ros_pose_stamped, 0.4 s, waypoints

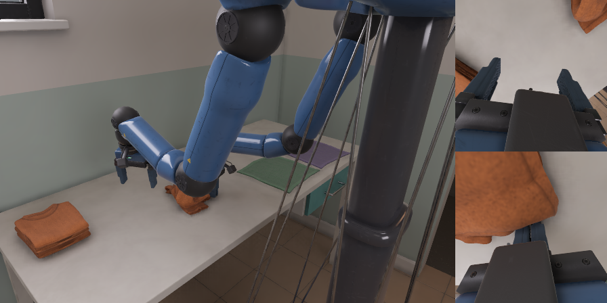R 503 -130 815, 0 0 -100, 25 -97 0, 7. L 556 160 962, 9 -15 -99, -87 -49 0, 94. Base. Camera -286 674 1484, 61 -68 -40, -74 -67 2
right_pose: {position: {x: 0.5032, y: -0.1298, z: 0.8151}, orientation: {x: -0.992, y: -0.127, z: -0.002, w: 0.002}}
right_gripper: {position: 0.0070}
left_pose: {position: {x: 0.5564, y: 0.1602, z: 0.9619}, orientation: {x: 0.860, y: -0.503, z: 0.075, w: 0.043}}
left_gripper: {position: 0.0940}
base: {forward: 0.0000, left: 0.0000, turn_left: 0.000}

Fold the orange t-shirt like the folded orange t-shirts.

right_pose: {position: {x: 0.5025, y: -0.1300, z: 0.8134}, orientation: {x: -0.992, y: -0.128, z: -0.001, w: 0.003}}
right_gripper: {position: 0.0040}
left_pose: {position: {x: 0.5568, y: 0.1604, z: 0.9615}, orientation: {x: 0.860, y: -0.503, z: 0.074, w: 0.043}}
base: {forward: 0.0000, left: -0.0001, turn_left: 0.000}
